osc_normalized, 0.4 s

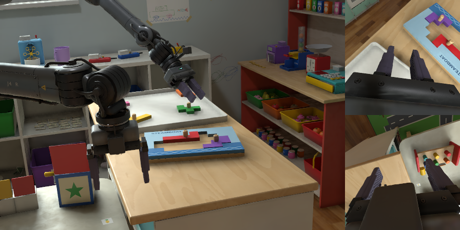R 590 -155 96, 1 5 -100, -83 -56 -3, 94. L 495 468 101, 74 -26 -62, -33 -94 0, 36. Base. Camera 1104 -900 522, -43 85 -31, 90 44 -5

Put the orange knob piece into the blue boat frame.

[0.000, 0.000, 0.000, 0.000, 0.000, 0.000, -1.00, -0.354, 0.467, -0.004, 0.002, 0.020, 0.089, 0.24, 0.000, 0.000, 0.000]
